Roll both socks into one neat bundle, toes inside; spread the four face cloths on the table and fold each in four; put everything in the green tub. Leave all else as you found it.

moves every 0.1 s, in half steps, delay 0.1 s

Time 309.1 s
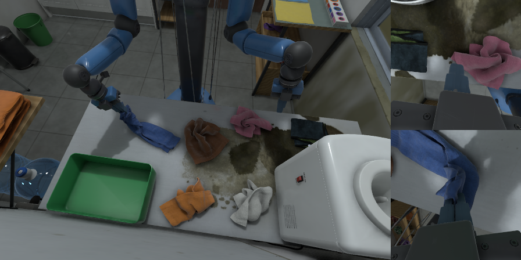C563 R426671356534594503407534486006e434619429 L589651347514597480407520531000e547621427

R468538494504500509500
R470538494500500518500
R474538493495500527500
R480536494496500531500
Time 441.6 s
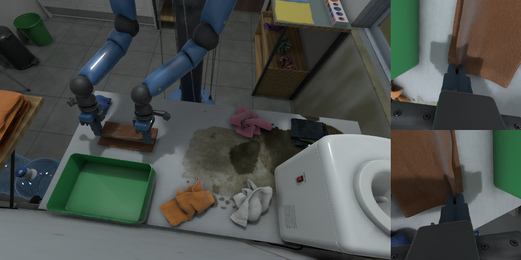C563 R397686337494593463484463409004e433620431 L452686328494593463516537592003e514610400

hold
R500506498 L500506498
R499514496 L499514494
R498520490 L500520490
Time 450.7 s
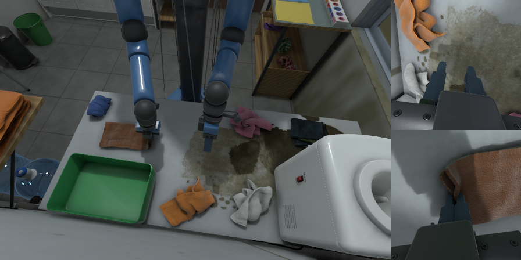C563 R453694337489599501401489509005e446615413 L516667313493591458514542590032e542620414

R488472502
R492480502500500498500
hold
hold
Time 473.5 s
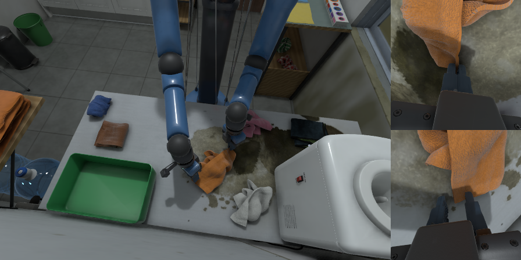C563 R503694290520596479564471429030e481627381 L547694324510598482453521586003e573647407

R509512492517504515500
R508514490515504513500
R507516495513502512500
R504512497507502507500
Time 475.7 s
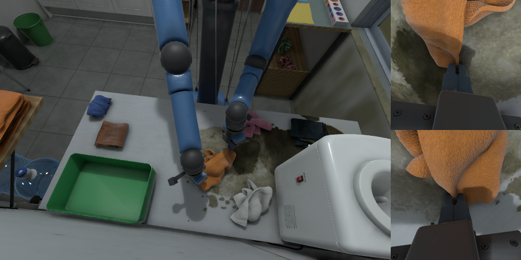C563 R505698288507599492565490425005e489601361 L547694324510598482453521586003e573647407

hold
hold
R500504502502500500490
hold
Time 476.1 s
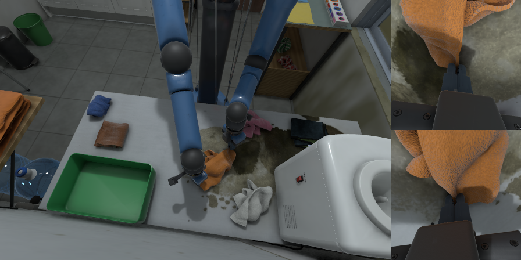C563 R505698288506600492565490425005e489601362 L547694324510598482453521586003e573647407

hold
R499504504
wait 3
R498498502498502500500e495542527 L500494500500498500500
R497488505498502498500e488580551 L500490500500496500500
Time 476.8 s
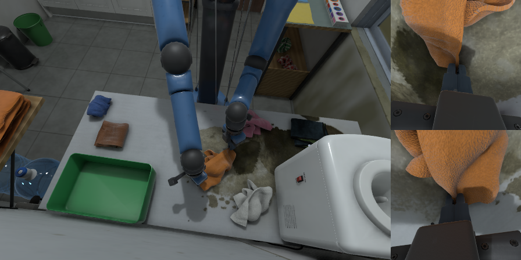C563 R505698288507600493565490425004e489601361 L547694324510598482453521586003e573647407

R498482509495502497500e488576551 L500488502500494500500
R496478509495504497500e490554541 L500486502500492500500
R494462509493506495500e487554545 L500474502500490500500
R493450514492506491500 L501466504500486500500
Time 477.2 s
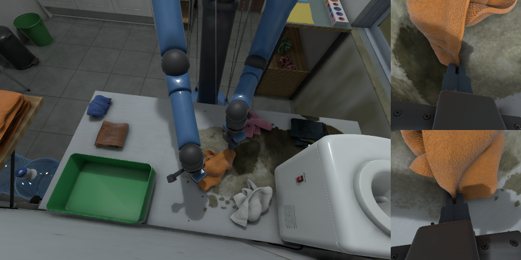C563 R504694289508599489563486423004e486619374 L547691324511598482449521583003e573646406

R487442519490510490500 L496458503498490498500
R476436523488516492500 L492448502493502497500
R471432528488518492500 L490438500491512496500
R467432531488518492500 L490436500488516492500
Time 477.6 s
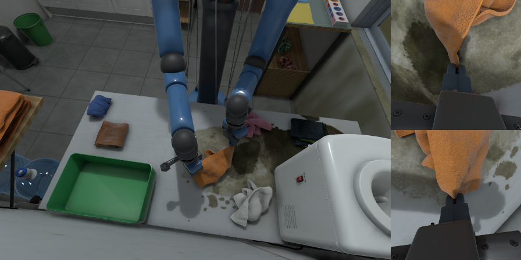C563 R501683293513597481556477420004e483628383 L546682324513597480446523581003e572646405

R465434531488520492500 L485436499488518492500
R463436530488520492500 L485438499488518492500
R459440531489522494500 L481440496489520494500
R455446531489524496500 L472446491489524496500
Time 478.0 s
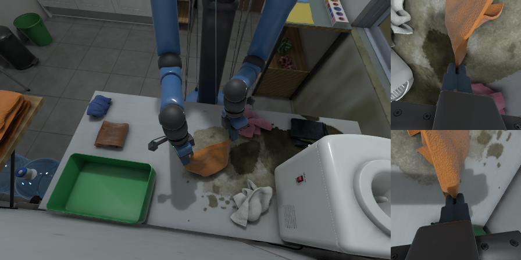C563 R494668300515594470542467416004e478636394 L543668324514594470458534584003e570646405

R449452532489526496500 L463452487489526496500
R444458536489528498500 L458458484489528496500
R438462537489530498500 L451462481487530498500
R438464537489530498500 L449462481487530498500
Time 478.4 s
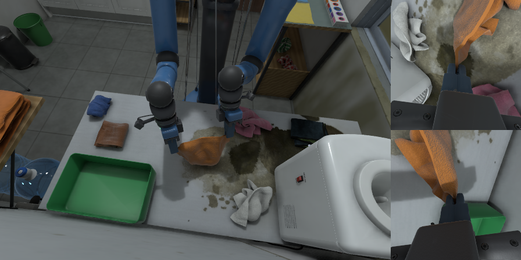C563 R483657307510591459524458412004e475640402 L536657321510591460476542588003e567645402

R438464537489530498500 L449464481489530498500
R438464537489530498500 L449464481489530498500
R443468534490526500500 L454468483489526498500
R454476525492520500500 L465476487492520500500
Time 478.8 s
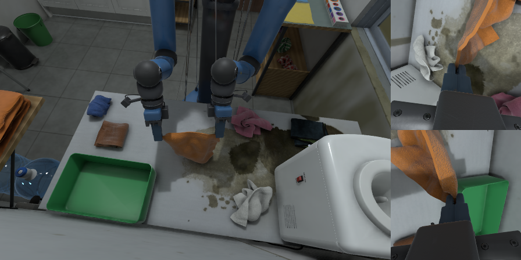C563 R469649316502587450503450413003e472644410 L524649317501587451497549587003e563643399

R471484516496514499500 L476484493496514501500
R489492506 L489492498498506500500
L498498498498502500500
hold
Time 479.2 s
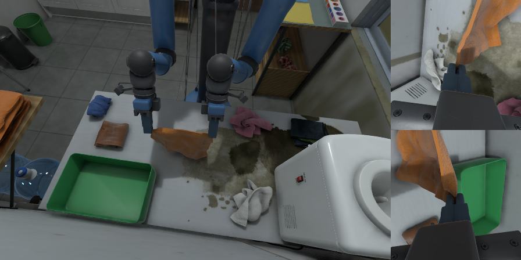C563 R462645320496585447494447415003e471645413 L519645315496585447506553585003e561643397

R500500500
hold
hold
hold
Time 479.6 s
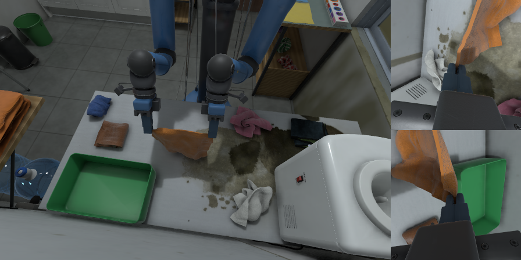C563 R462645320496585447494447415003e471645413 L519645315496585447506553584003e561643398

hold
R500494500 L500494502
R500482500e500484502 L500482502e500484500
R500468500e500466502 L500466500e500466500
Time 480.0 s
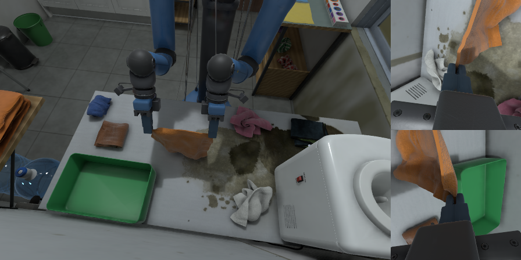C563 R462645319496585447494447415003e471644413 L519645315496585447506553584003e561643397

R500454502e500458500 L500454500e500456498
R500446502e501456494 L500448502e497456495
R500450500e501458496 L500452500e497458496
R500458500500502500500e500460500 L500458500e500458498
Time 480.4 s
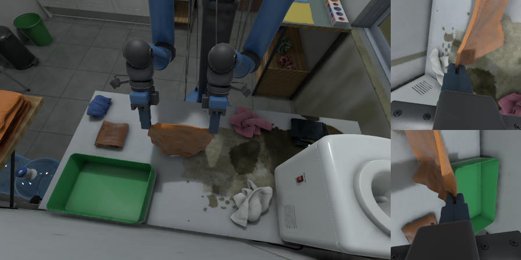C563 R462634320496585447494447415003e471634412 L519634315496585447506553584003e560632397

R500462500e501460504 L500462500e500460500
R500460500e500460502 L500460500e500460500
R500460502e500460502 L500460502e500460500
R500462502e500460502 L500460502e500460500
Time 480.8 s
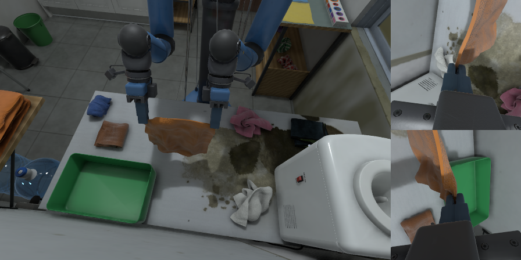C563 R462626319496585447493447415003e471627412 L519627315496585447506553584003e560625397

R500472500e502462508 L500470500e503462505
R500486500e502476508 L500486500e505476505
hold
hold
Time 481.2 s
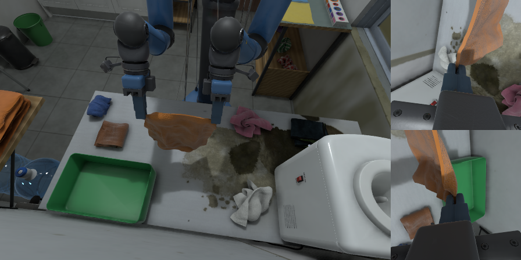C563 R462620320496585447493447415003e472619413 L519620315496585447506553584003e561617398

hold
hold
hold
hold
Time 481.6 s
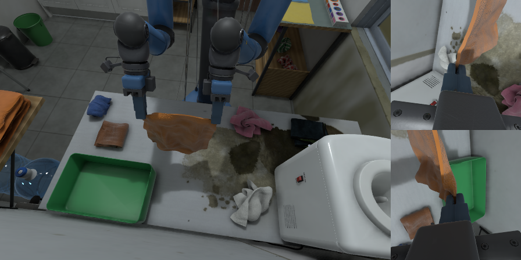C563 R462621320496585447493447415003e472620413 L519621315496585447506553584003e561618398

hold
hold
hold
hold
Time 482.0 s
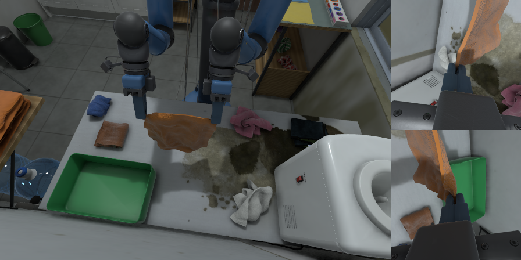C563 R462620320496585447493447415003e472620413 L519620315496585447506553584003e561618398

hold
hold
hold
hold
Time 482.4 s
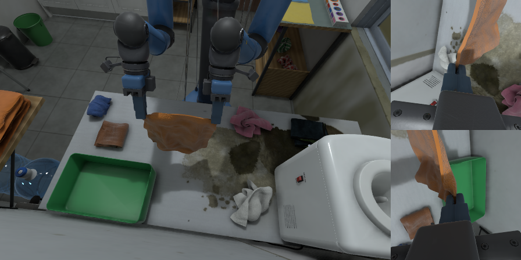C563 R462621320496585447493447415003e472620413 L519620315496585447506553584003e561618398

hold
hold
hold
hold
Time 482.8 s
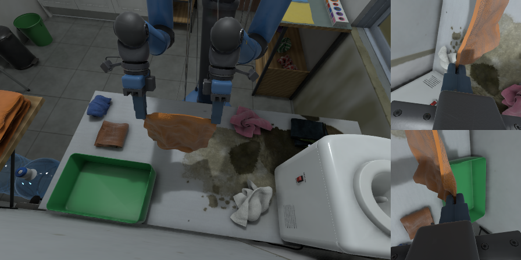C563 R462620320496585447493447415003e472620413 L519620315496585447506553584003e561618398

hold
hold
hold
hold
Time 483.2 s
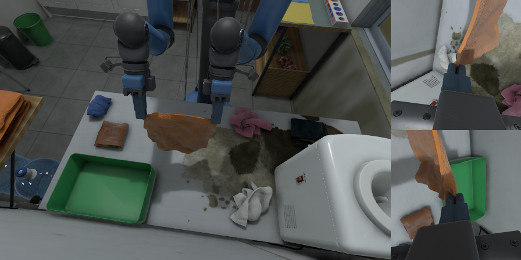C563 R462620320496585447493447415003e472620413 L519620315496585447506553584003e561618398

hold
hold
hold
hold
